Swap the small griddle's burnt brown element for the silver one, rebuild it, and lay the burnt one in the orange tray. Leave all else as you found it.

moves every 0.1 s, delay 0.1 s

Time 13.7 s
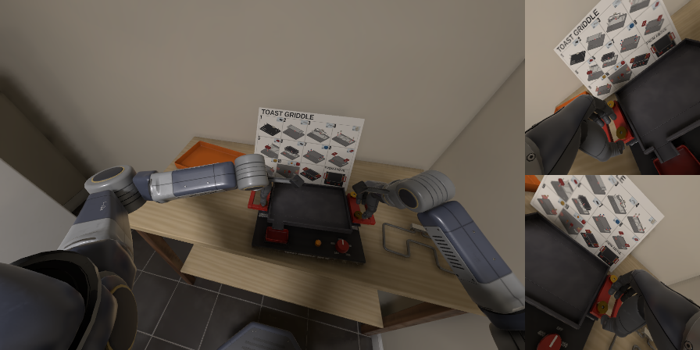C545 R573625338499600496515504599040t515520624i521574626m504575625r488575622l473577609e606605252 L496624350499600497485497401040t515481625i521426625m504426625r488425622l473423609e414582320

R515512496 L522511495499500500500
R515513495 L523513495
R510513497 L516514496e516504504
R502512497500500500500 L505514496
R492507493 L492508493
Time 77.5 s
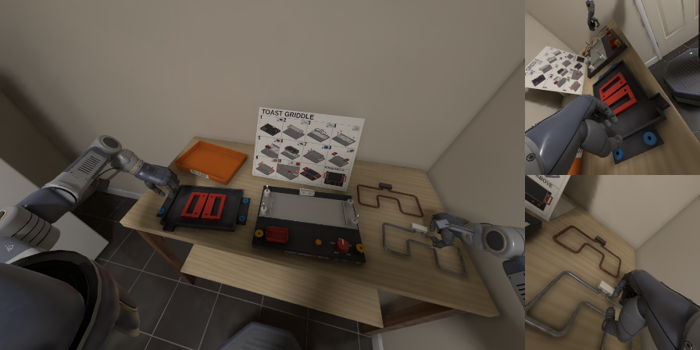C545 R629645325501600504538496592010t518529606i518565608m507543575r490540566l478539559e608604221 L403640364501600507400501501021t515471624i521435626m504435626r488434622l472433609e381580290

R500504498
hold
hold
hold
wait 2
R500500500
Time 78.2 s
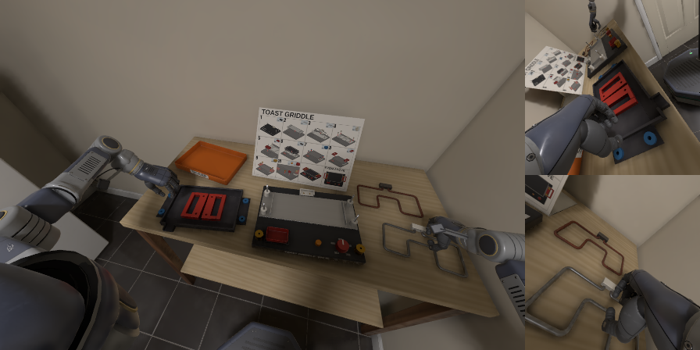C545 R629647325502600503538496592010t518529606i518565608m507543575r490540566l478539559e608605221 L403640364501600507400501501021t515471624i521435626m504435626r488434622l472433609e381580290

hold
hold
hold
R499509499
R499518499
R499521498
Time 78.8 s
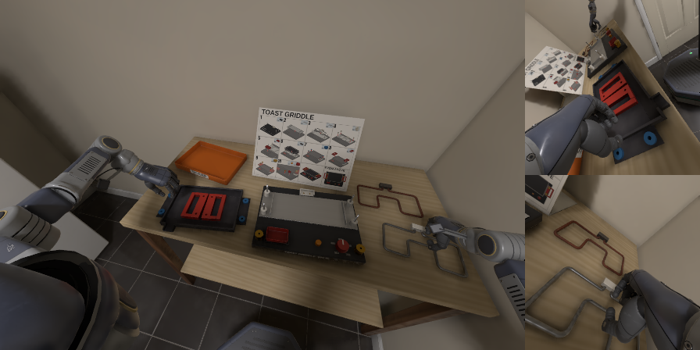C545 R629650325502600503538496592010t518529606i518565608m507543575r490540566l478539559e607607221 L403640364501600507400501501021t515471624i521435626m504435626r488434622l472433609e381580290

R500519498
R500514499
R500510499
R499505499
R500502499
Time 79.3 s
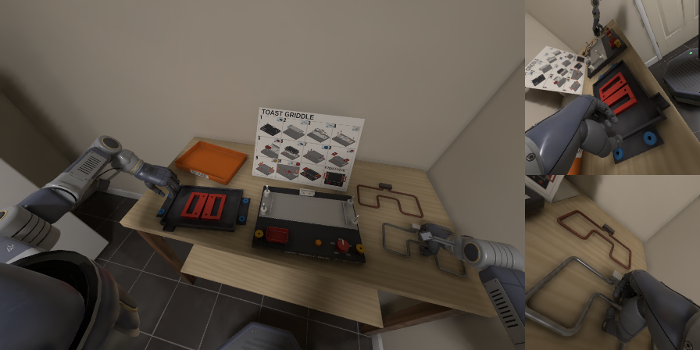C545 R629659325501600503538496592010t518529606i518565608m507543575r490540566l478539559e604610221 L403640364501600507400501501021t515471624i521435626m504435626r488434622l472433609e381580290

hold
Rt500499501
Rt500504500i501496500
R500500499i501495500
Rt500504500
Rt500503500i500495500
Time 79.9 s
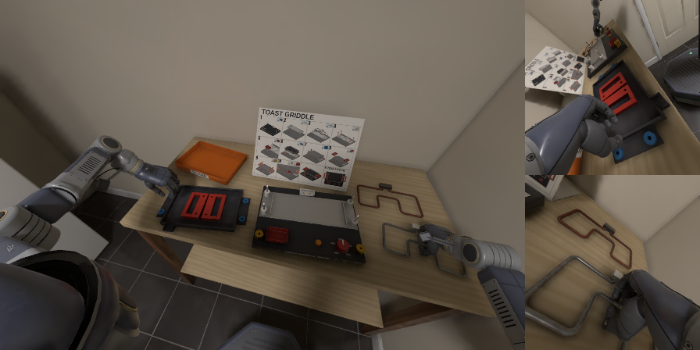C545 R629659325502600503538496592005t518532606i518561608m507543575r490540566l478539559e604610221 L403640364501600507400501501021t515471624i521435626m504435626r488434622l472433609e382580290

Ri500495500
Ri500495500
Rt500502500i500501500
Rt500503500i500502500
hold
Rt500501500
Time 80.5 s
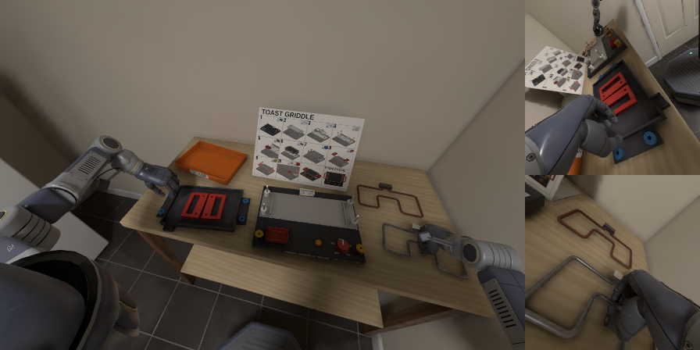C545 R629659325502600503538496592000t518536606i519558608m507543575r490540566l478539559e604610221 L403640364501600507400501501021t515471624i521435626m504435626r488434622l472433609e381580290

Rt500506496i501492496m500500498r500500499l501500499
Rt502514491i503485491m500500497r500500497l501500497
R500499500t503520486i505480486m500500497
R500493499t503519487i504482487m500500497r500500497
R500486499t503520487i504481487m500500497r500500497l501500498
R500478499m500500497l501501498e509489500
R500470499t503520486i504480486m500500497r500500497l500500498
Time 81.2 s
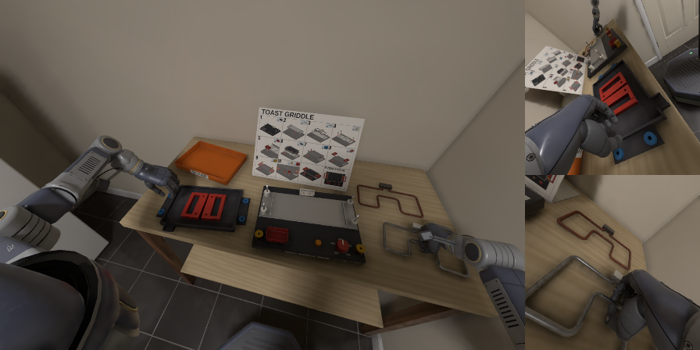C545 R629655325501600503538496592000t518538606i519556608m507544570r490540561l479540556e606608221 L403640364501600507400501501021t515471624i521435626m504435626r488434622l472433609e381580290

R499460499m500500497r500500497l500500498
R496452501
R488451504m500500497r500501498l500501498e515479508
R478457508500499500500e514480512
R465469512500497500500e509488517
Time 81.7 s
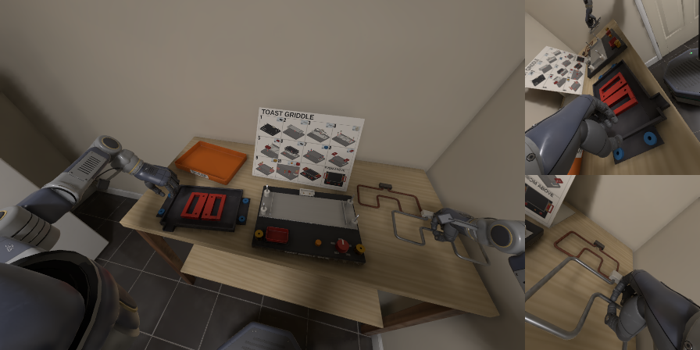C545 R627635325502600504538496592000t518538606i519556608m507544566r491540558l479540553e611600222 L403640364501600507400501501021t515471624i521435626m504435626r488434622l472433609e381580290

R457481515500496501500t503521485m500501498r499501499l500501499e505494521
R453491516500496500500e503498524
R451497517500496500500e501501527
R451500517500496500500r500501499e499501529
R451500517500496500500e497501532
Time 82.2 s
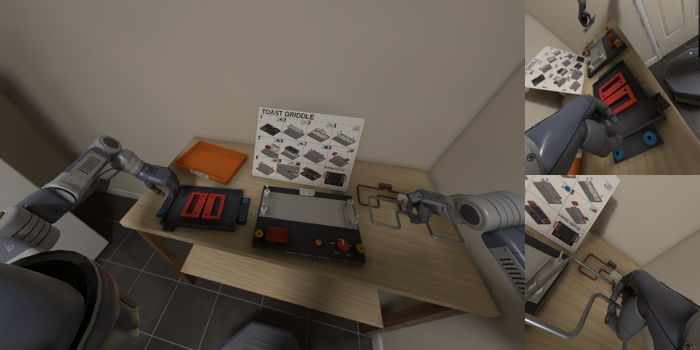C545 R604625334501600503532496595000t518538606i519556608m507545563r490542557l478542552e614597234 L403640364501600507400501501021t515471624i521435626m504435626r488434622l472433609e381580290

R451499517500496500500e495501534
R451499517500496501500e494500536
R452499517500497501500e492498538
R452499516500497500500e489498539
R452499517501496500500e486497539
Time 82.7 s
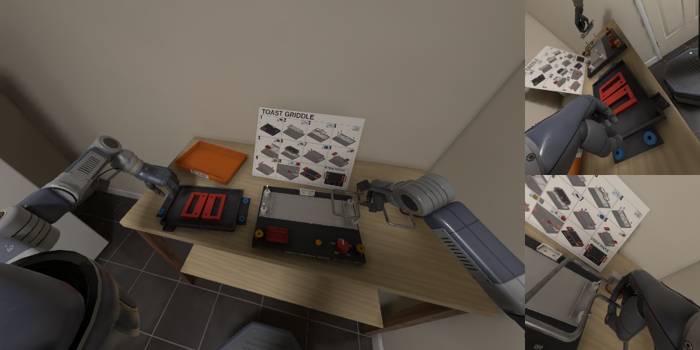C545 R574626344501600503525497597000t518538606i519556608m507545563r490542556l478542551e610596257 L403640364501600507400501501021t515471624i521435626m504435626r488434622l472433609e381580289

R452499517501496500500e483497539
R452499516500496500500e480496540
R452499516500496500500e477495539
R453501517501496500500e474496536
R456505515501497501500e475498530
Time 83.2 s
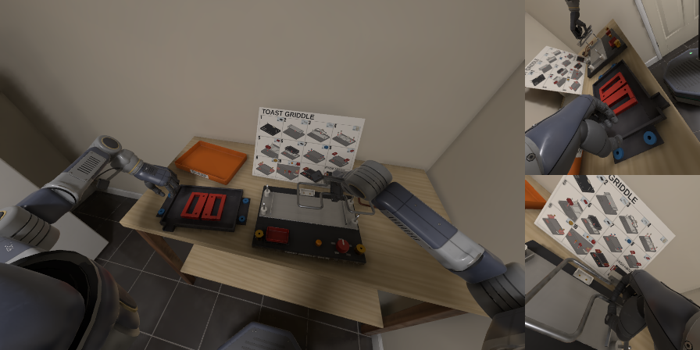C545 R550626353501600503518497598000t518538606i519556608m507545563r490542556l478542551e601595274 L403640364501600507400501501021t515471624i521435626m504435626r488434622l472433609e381580289

R471512509500498501500
R488517503500499500500
R497513500
R500505499
hold
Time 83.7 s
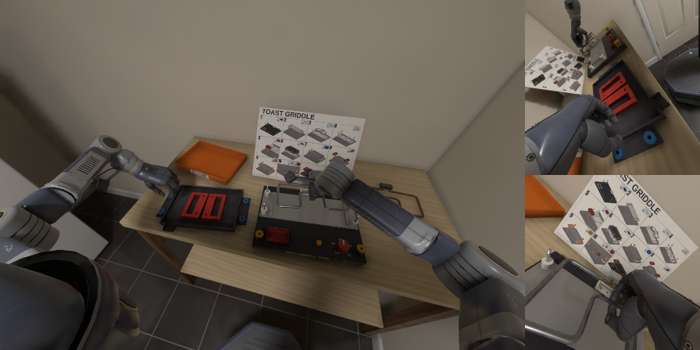C545 R536632358501600503515497599000t517538606i519556608m507545563r490542556l478542551e593596281 L403640364501600507400501501021t515471624i521435626m504435626r488434622l472433609e382580289

hold
hold
hold
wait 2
R502499498
hold
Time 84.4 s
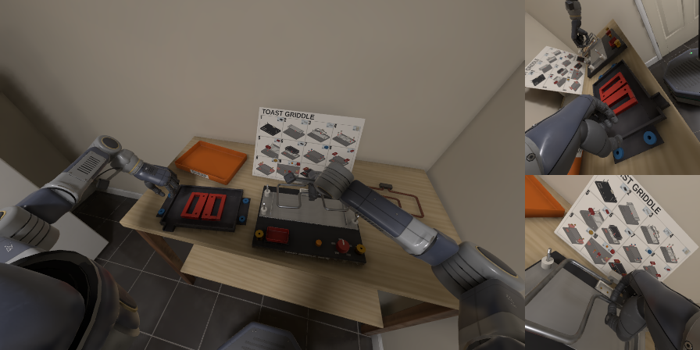C545 R536632358501600503515497599000t517538606i519556608m507545563r490542556l478542551e593596281 L403640364501600507400501501021t515471624i521435626m504435626r488434622l472433609e382580289

hold
hold
R500512499500503500500
R499526499500505500500
R499530499501505500500e493512497
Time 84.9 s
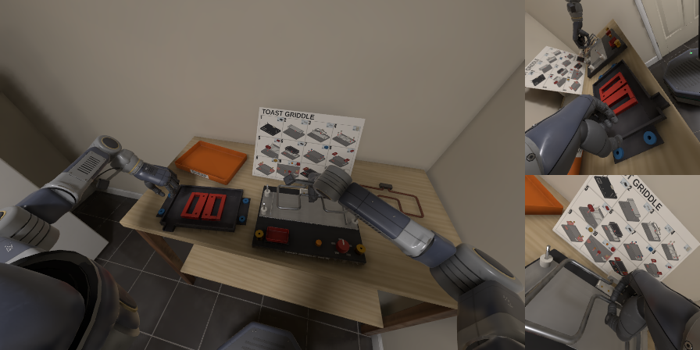C545 R536638358501600503519497598000t517538606i519556608m507545563r490542556l478542551e592599280 L403640364501600507400501501021t515471624i521435626m504435626r488434622l472433609e382580289

R499526499501505500500e494509498
R500516499
R500507499500501500500
R502502499
R503501498
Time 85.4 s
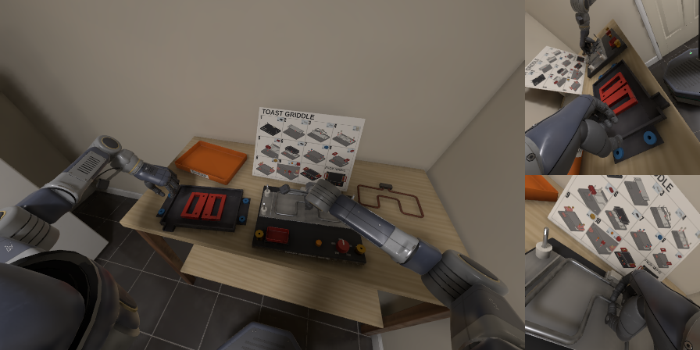C545 R536646358501600503523496597000t517538606i519556608m507545563r490542556l478542551e590602280 L403640364501600507400501501021t515471624i521435626m504435626r488434622l472433609e382580289

R504501498
R504501498
R504500498t504520486i504480484r500501499
R503500498
R501502499
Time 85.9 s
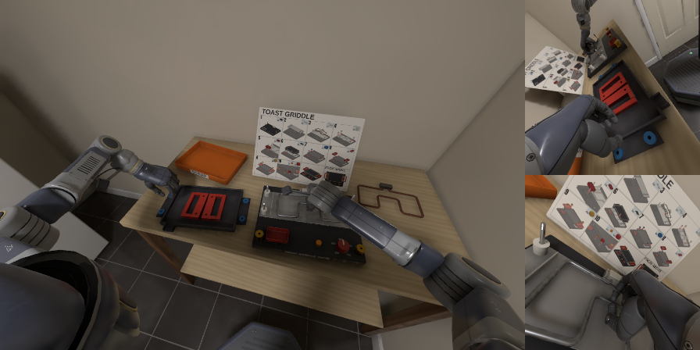C545 R537647358501600503523496597000t517538606i519556608m507545563r490543556l478542551e591603278 L403640364501600507400501501021t515471624i521435626m504435626r488434622l472433609e382580289

R500504500
R499504499
R499504499
hold
R500500498
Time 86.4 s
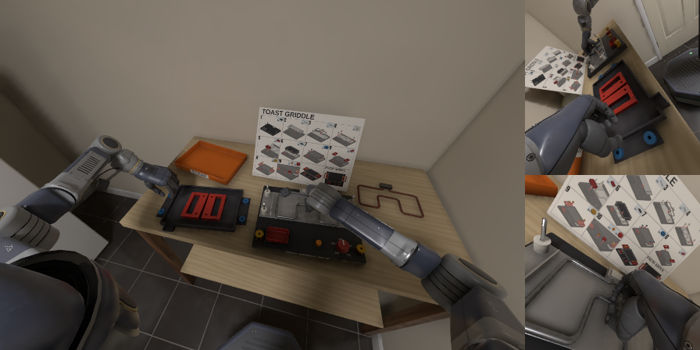C545 R536650358501600504523496597000t518538606i519555608m507545563r490543556l478542551e590604278 L403640364501600507400501501021t515471624i521435626m504435626r488434622l472433609e382580289

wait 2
Rt502511494i502489493
Rt500499500i500499500
Rt500498500i500501500
Rt500497500i500503500
Rt500496500i500504500
Rt500494500i499507500m500499503r500499502l500499502
Rm500500506r500496503l500499504
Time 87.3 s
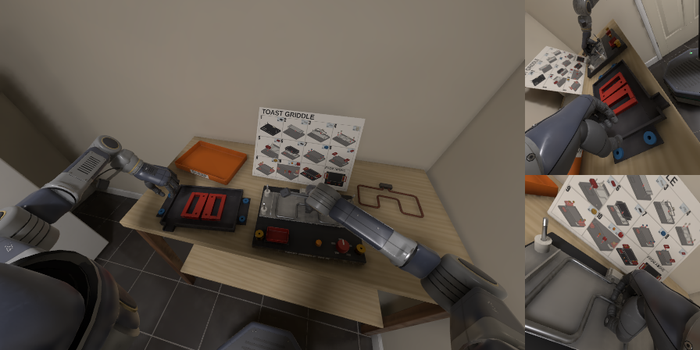C545 R536650358501600503523497597003t517534606i519559608m507545563r490543556l478542551e590604278 L403640364501600507400501501021t515471624i521435626m504435626r488434622l472433609e382580289

Rm500498507r500499505l500499503
Rm500500506r500499503l501499505
Rm499500505r500501505
Rr500499505l501499504
R501499499m500500503r500499505
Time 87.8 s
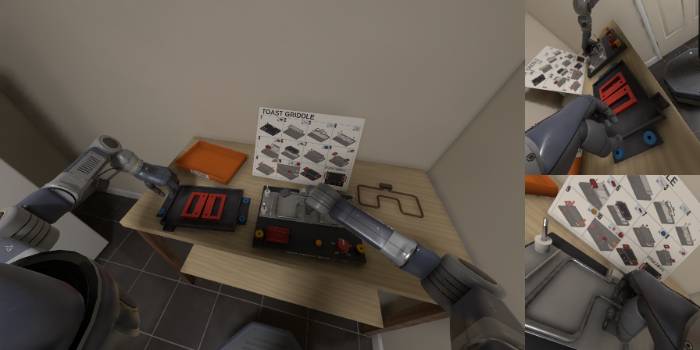C545 R536650358501600503523496597008t517530606i518563608m506544572r490541562l479540557e590604278 L403640364501600507400501501021t515471624i521435626m504435626r488434622l472433609e382580289

R501493500r500500502
R501482500m500500501r500500501
R502480510499498501500
R505487528498495501500e496482517
R507495535498494500500e493482519
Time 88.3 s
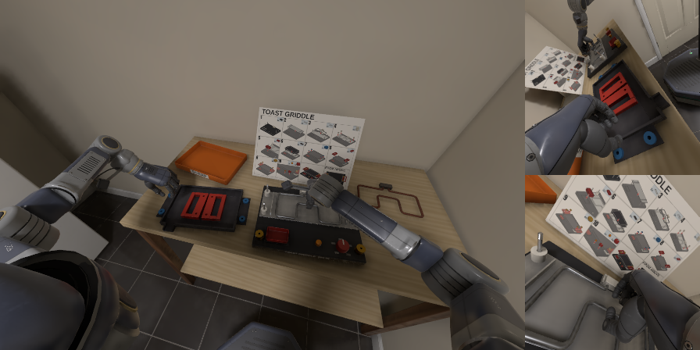C545 R537644364500600502520498598009t517530606i518564608m506543574r490540566l479539559e589599283 L403640364501600507400501501021t515471624i521435626m504435626r488434622l472433609e382580289

R506499529499495500500e492488515
R504501518499497501500
hold
hold
R501499498501500500500
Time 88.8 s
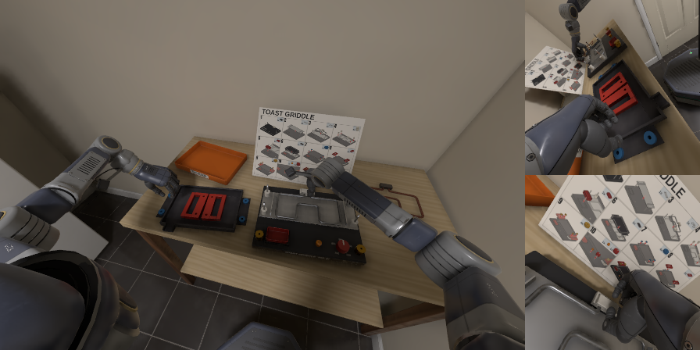C546 R539644373500600499515501599009t517530606i518564608m506543574r490540566l479539559e587596286 L403640364501600507400501501021t515471624i521435626m504435626r488434622l472433609e382580289

hold
R501501499t500505500i500495500
R501502499
R501503499i500494499
R500504499i501494499
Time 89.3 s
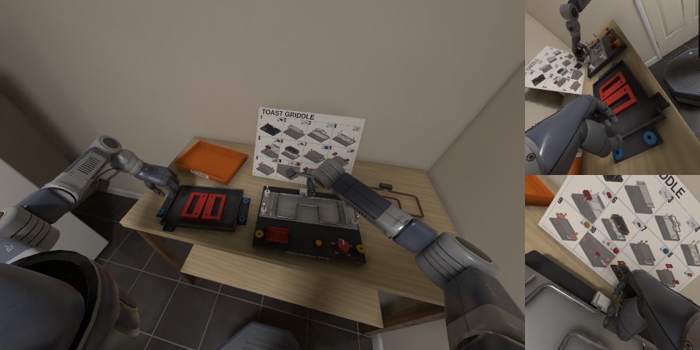C545 R539644373500600500515500599003t517534606i518560608m506543574r490540566l479539559e587596286 L403640364501600507400501501021t515471624i521435626m504435626r488434622l472433609e382580289

R500504498i501495500
R501505498t500501500i500495500
R501509499t500502500i500495500
R501515498t500503500i500496500
R501522497t500503501
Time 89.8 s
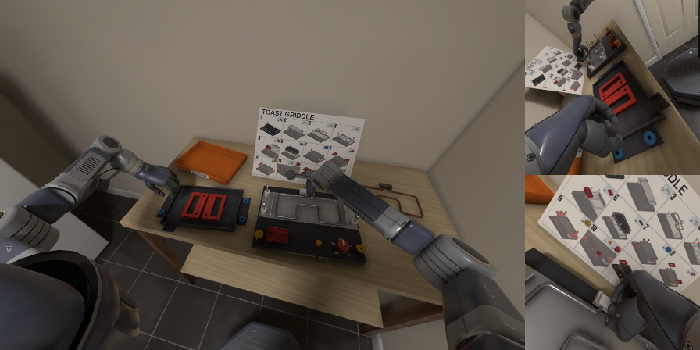C545 R539646374500600502515498599000t517536605i519553606m506543574r490540566l479539559e587598286 L403640364501600507400501501021t515471624i521435626m504435626r488434622l472433609e382580290

R501529497t500503501
R501531496
R501531496
Ri499501503
Rt500500503i499503503
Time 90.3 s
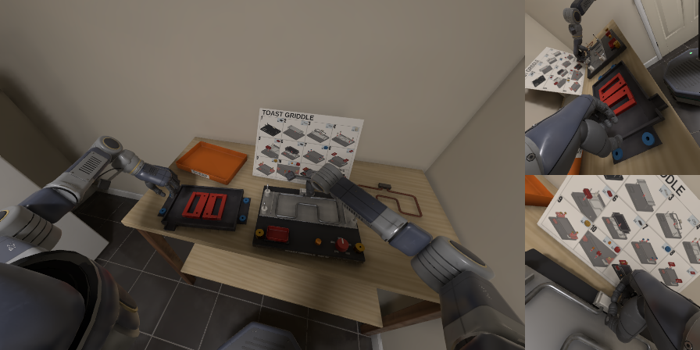C545 R539647376499600504515497599000t517538603i520553604m506543574r490540566l479539559e586599288 L403640365501600507400501501021t515471624i521435626m504435626r488434622l472433609e382581292

Rt501505500i500497500m500500499r500500499l500500499
R500523495t501502501i500498501e498503500
R500512496t501497504i499503504l501500500
R499500491t501491506i498510505m500500501r500500501l500500501
R498488483499499499500t501489505i498512505m500500501
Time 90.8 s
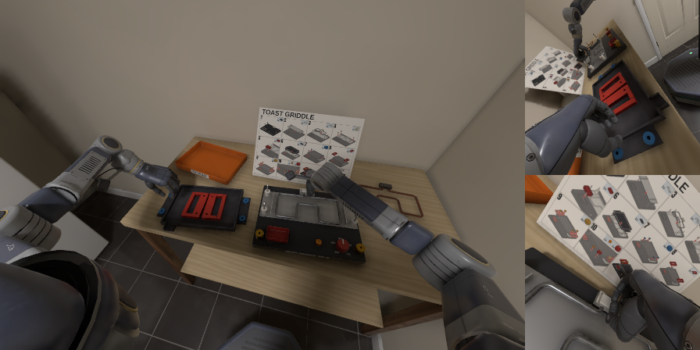C545 R539647374499600501515499599000t517540602i520554603m506543573r490540565l479539559e586598287 L403640364501600507400501501021t515471624i521435626m504435626r488434622l472433609e382580290

R496484472501499499500t500488504i498512504
R495489461503500499500t500495501i499506502e514506483
R495502463i500501501e510509483
R497514479501500500500i500499500e503510488
R499519493
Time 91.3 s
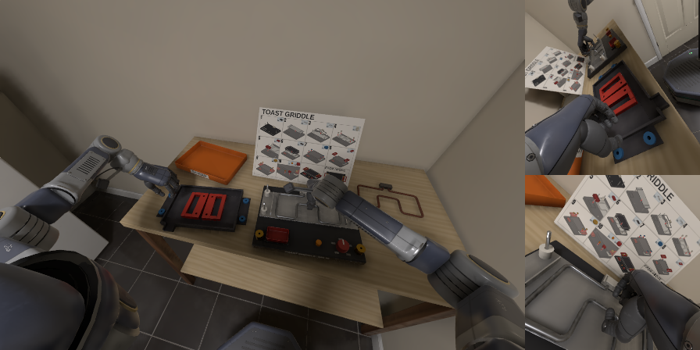C545 R536646358501600504515496599012t518528607i518566608m506543574r490540566l479539560e592602278 L403639364501600507400501501021t515471624i521435626m504435626r488434622l472433609e381580290

R500516499
R501510499
hold
Rt500501500
hold
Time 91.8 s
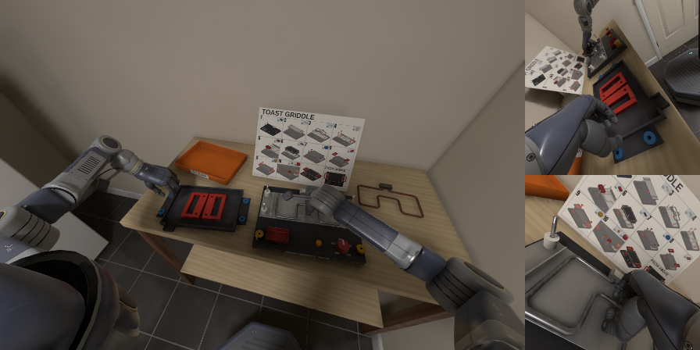C545 R536650358501600504515496599011t518529606i517566608m506543574r490540566l479539560e592604277 L403640364501600507400501501021t515471624i521435626m504435626r488434622l472433609e382580289

Rt499500500
Rt500504500i501495500
hold
Ri500495500
Rt500502500i500495500
Ri500495500
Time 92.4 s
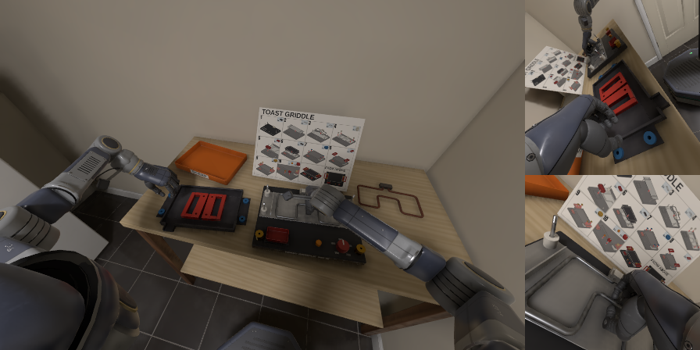C545 R536650358501600504515496599004t518533606i518560608m506543574r490540566l479539560e592604277 L403640364501600507400501501021t515471624i521435626m504435626r488434622l472433609e382580289

Rt500502500i501495500
Rt500503500i500500499
Rt500503500i500501500
Rt500503500
Rt500503500
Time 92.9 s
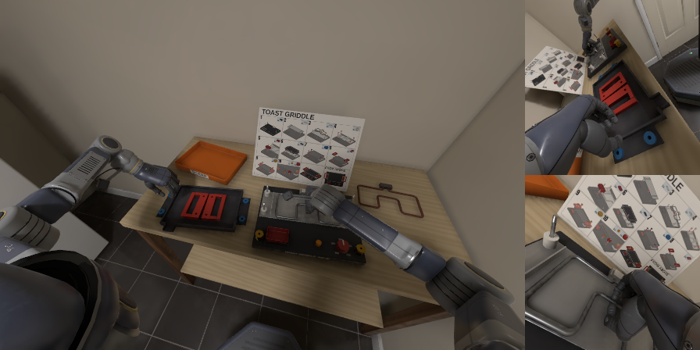C545 R536650358501600504515496599000t518537606i518559608m506543574r490540566l479539560e592604277 L403640364501600507400501501021t515471624i521435626m504435626r488434622l472433609e382580289

hold
Rt500502500
Rt500503500
Rt500502498i500496498m500500499
Rt500505496i501492496m500500497r500500497l500500497
Rt501508494i502489494l501500497
R500499499i502490495m500500497
R500496499t501509495m500500497r500500497l501501498
Rm500500497l501500498
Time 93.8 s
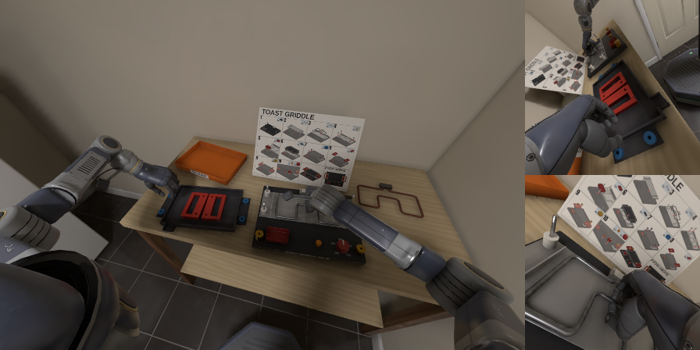C545 R536651358501600504515496599000t518539605i518557607m506544571r490540563l479539557e591604276 L403640364501600507400501501021t515471624i521435626m504435626r488434622l472433609e382580289

R500496499t501510494i502490494m500500497r500500497l500500498
Rm500500497r500500497l500500498
hold
Rt501511494i502489494m500500497r500501497l500501498
R500498498t501505497i501494497m500500499r500500499l500500499
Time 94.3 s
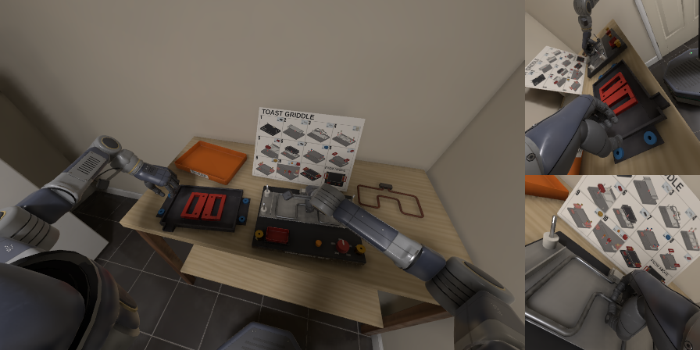C546 R536650358501600503515497599000t518539606i519557608m506544567r491540559l479540554e591604276 L403640364501600507400501501021t515471624i521435626m504435626r488434622l472433609e381580289

R500500498t500500499i501500500m500500501r500500501l500500501
R500501498t500498500i500502500m500500502
Rt500497500i500503500
Rt500496500i499504499
R501500499t500492501i499507499m500500502r500500502l500500501
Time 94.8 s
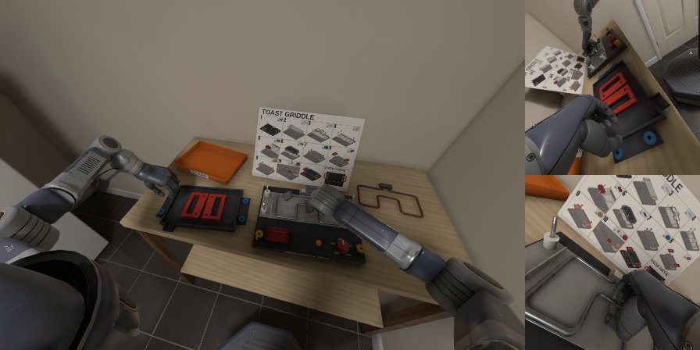C545 R536650358500600504515496599000t517537606i519559608m506544567r491540559l479540554e591604277 L403640364501600507400501501021t515471624i521435626m504435626r488434622l472433609e382580289

R502497499i499507499m500500504l501499503
R502491499t500494501i499504500m500500505l500499504
R501483499t500497500m500500504r500500502l500499504
R501474499t500499499i500499500m500500503l500500502e503488508
R501466499i500499500r499500502l500500502e504483510
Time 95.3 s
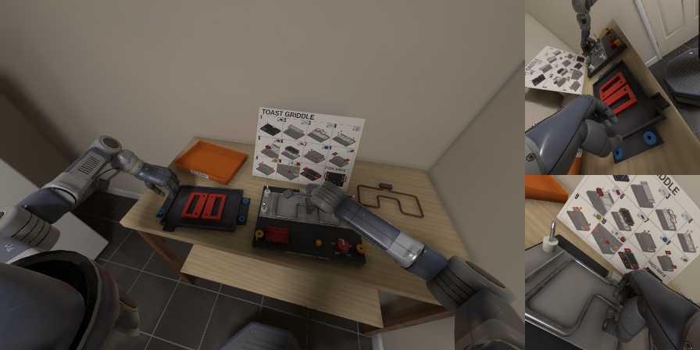C545 R536645358500600504515496599011t517529607i517566608m506543573r491540562l478539558e592601278 L403640364501600507400501501021t515471624i521435626m504435626r488434622l472433609e382580289

R500459499r499500502e504481511
R500461498m500500501e502483511
R500469498r500500502e501486509
R501481499
R501492499
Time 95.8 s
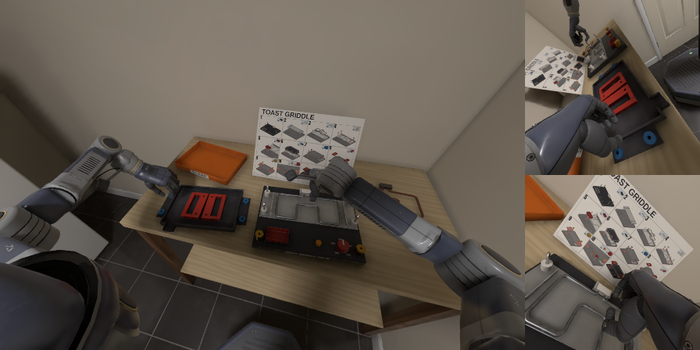C545 R536627358501600504515496599011t517529606i517565608m506543574r490540565l478539560e594594283 L403640364501600507400501501021t515471624i521435626m504435626r488434622l472433609e382580289

R501498499
hold
hold
Rt500499502i500501503m500500501
Rt501493509i499509511m499501509r500499505l501500501
Rt501479517i500524517m498514534r499502527l502497513
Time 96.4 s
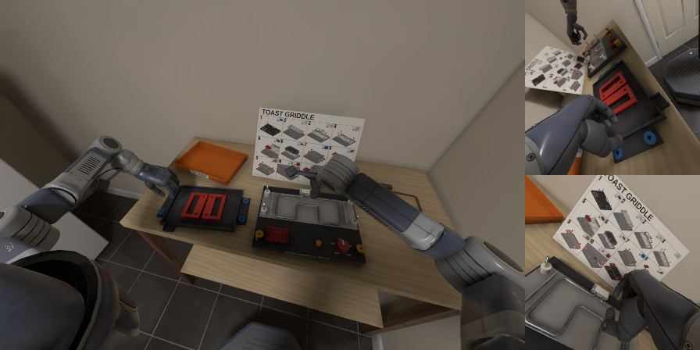C545 R536626358501600504515496599012t517528607i517566609m506543575r490540566l478539560e594593283 L403640364501600507400501501021t515471624i521435626m504435626r488434622l472433609e382580289

Rt500467516i501533514m498537547r496529551l499509537
Rt498468508i504527506m498558539r496556550l493541547
Rm499544519r499557529l491562530
Rt497490498i503506498m500530503r500542506l494555506
Rm500512499r501520498l498528495
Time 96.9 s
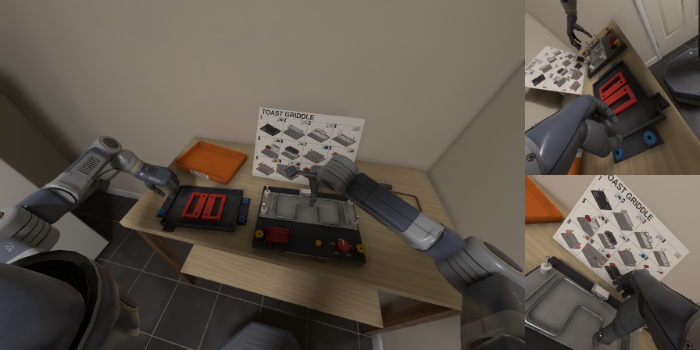C545 R536626358501600504515496599094t516491624i520603625m504597626r487593623l472584609e594593283 L403640364501600507400501501021t515471624i521435626m504435626r488434622l472433609e382580289

Rr500510498l501511495
Rr500504499l501505497
R497499498500498500500t500505501i500497500m500494500r500494500l501499500 Lm500499499l501499501
R487498499500491500500t500512501i500491500m500487500r500487500l500493504
R474497499500482499500t500514501
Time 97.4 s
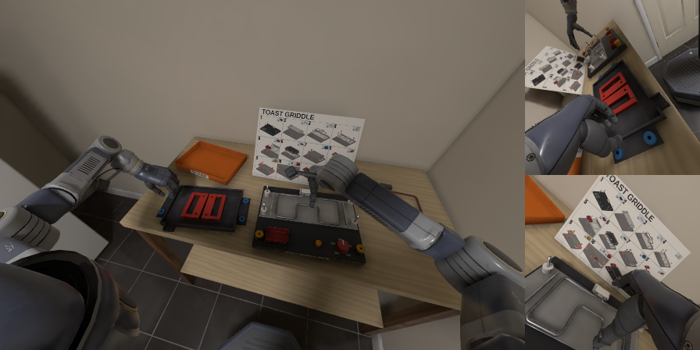C545 R535626358500600503512497599095t515490624i521598627m504603625r487603622l472602603e594593283 L403640364501600507400501501021t515471624i521435626m504435625r488434622l472432609e382580289

R462498499501474498500t500513500i500495498m500488500r500488500
R453499499501469498500t500512500i500493499m500488500r500488500l501492503e489492514
R450499498500467499500t500513500i500490500m500488500r500488500l500490503e487490516 L500500499
R451499498500466499500t500513500i500488500m500488500r500488500l500490502e484491516
R451499498501466499500t500511500i500489500m500488500r500488500l500487501e479492517
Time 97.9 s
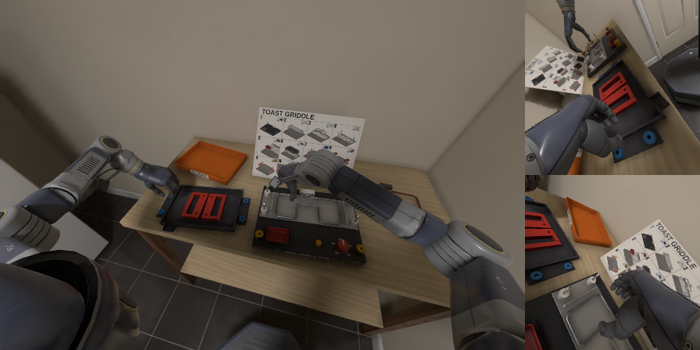C545 R509625358502600504453497588053t515513624i521583626m504581625r487581622l472587609e587589291 L403640364501600507400501501022t515471624i521435626m504434625r488434622l473432610e382580289

R451499499501467499500t500510500i500488500m500488500r500488500l500489500
R451499499501467499500t500509500i500488500m500488500r500489500l500489500
R451500499501466499500t500509500i500489500m500495500r500495500l500490500
R454503498501466499500t500502500i500494500m500496500r500496500l500496500
R459509498501469499500t500503500l500496500 L501499499
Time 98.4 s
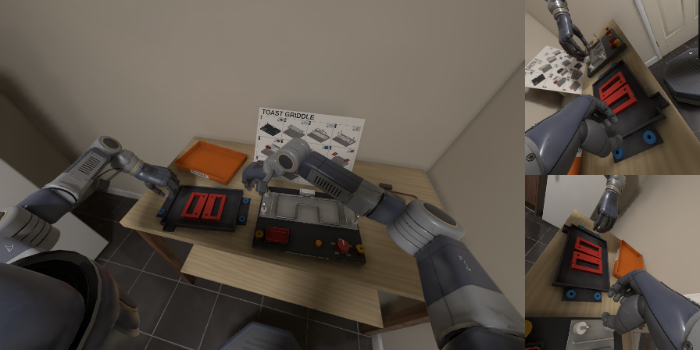C545 R482626357501600506410498543025t515526624i521566626m504567625r487568622l472571610e569586300 L403640364501600507400501501022t515471624i521435626m504434625r488434622l473432610e382580289

R467521499501476499500i500498500l500497500
R476530498500484499500t501500500i500499500l500499500 L501499499
R487531498500492500500t500502500l500499500e481509499
R496524499
R501513499
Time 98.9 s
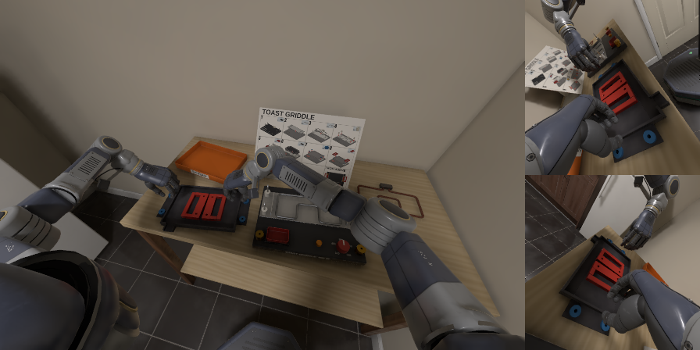C545 R470640357501600506402500518022t515528624i521565626m504566625r487566622l472569610e555589302 L403640364501600507400501501022t515471624i521435626m504434625r488434622l473432610e382580289

hold
hold
hold
R500509499 L500509499
R500518499 L500518499
R500520499 L500520499500500501500
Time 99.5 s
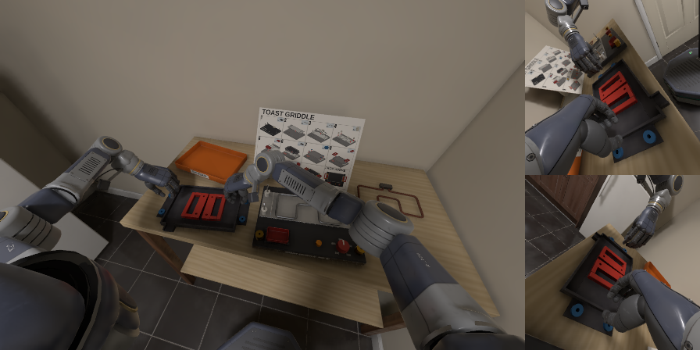C545 R470642358501600507402499519022t515529624i521565626m504566625r487566622l472568610e555591301 L403642364501600507400501501022t515471624i521435626m504434625r488434622l473432610e382581290

R500516500501500500500 L500517499
R501515499 L500515499
R501513498 L501513498
R500508498 L502508498
hold
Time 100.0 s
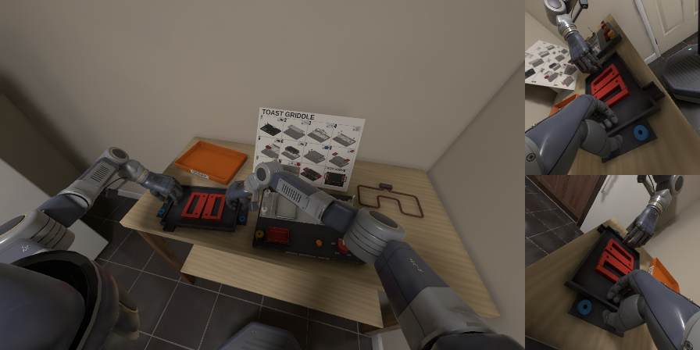C545 R470652358501600507402499518022t515529624i521565626m504566625r487566622l472568610e552595299 L403652364500600507400500501022t515471624i521435626m504434625r488434622l473432610e385586291

Li500500499
Ri501501500
Rt500504500i501496500m500496500r500496500l500495500 Lt500496500i500506500m500503501r500505500l500505500
Rt500505500i500495500m500495500r500495500l500494500 Lt500495500i500504500m500504500r500506500
Rm500495500r500495500l501494500 Lt500495500i500505500m500504500r500506500l500506499
Rt500505500i500494500m500495500r500495500l501494500 Lt500495500i500506500m500505500r500506500l500506499
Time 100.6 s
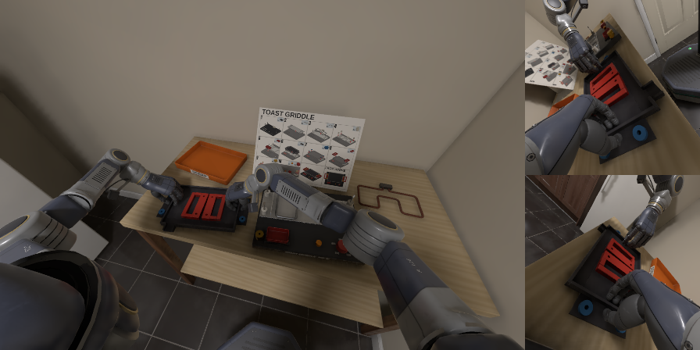C545 R470653358501600507402499518014t515532624i521561626m504562625r487562622l472564610e552595299 L403653364500600507400500501015t515468624i521439625m504437625r488439622l473437610e385587291

Rt500504500i500494500m500495500r500495500l500494500 Lt500496500m500505500r500506500l500506500
Rt500504500i500494500m500495500r500495500l500494500 Lt500496500i500505500m500505500r500506499
R502500499t500505500i500493500m500495500r500495500l500494499 Lt500495500i500506500m500505500r500501499l500504500
Rt500505500m500499500r500500499 Lt500499500i500506500m500505500l500505500
Rt500504498i500496498m500498499r500498499l500496500 Lt500499500i500502500m499500500r500502499l500505500
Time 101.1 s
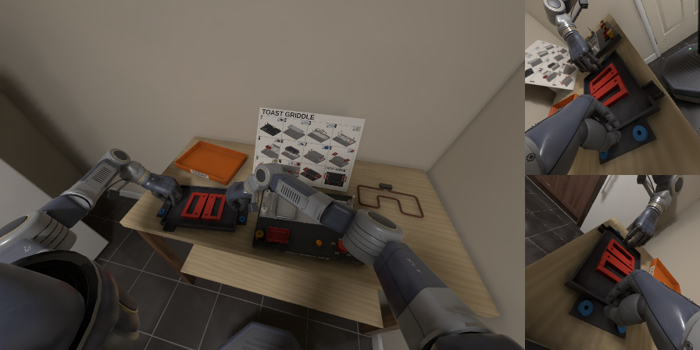C545 R470652358501600507402499518003t515537625i521554627m504556626r487557622l472554609e552595299 L403652364500600507400500501004t515463625i522446627m504444626r488442622l473445609e385586291

Rt501512495i499493496m500496497r501496499 Lt500491496i499505497m500502498l500504500
Rt502519492i499489495m501494497r501496499 Lt501482493i499509495m500504497r500503499
R502500499t502520492i499488494m501494497r501496498 Lt502477491i499512494m500506497r500503499
R502499499t502521492i499487495m501493498r500496498l500498500 L500498499t502479492r500504498
R502492499 L500491499
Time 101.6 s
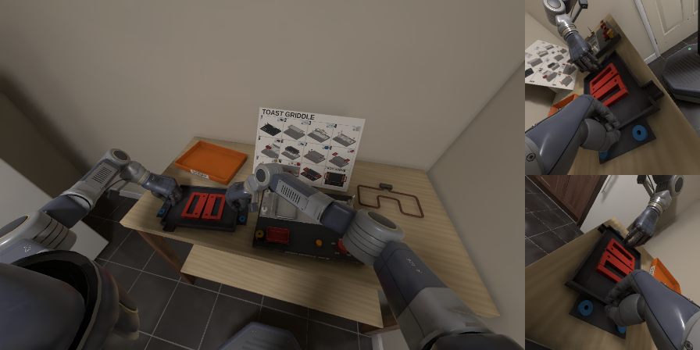C545 R470653358501600507402499518001t515538624i521554626m504556625r488557622l472552610e552595299 L403653364500600507400500501001t515461624i522446626m504444625r487443622l473449609e385587291

R502484499m500493497r500497499 L500483499
R501477499i499487494r501496499e504488505 L500477498i498513495m501506497e495488499
R501473498 L500474498e495486499
R502466498 L500467498e495485499
R502460499 L501460498e495483499
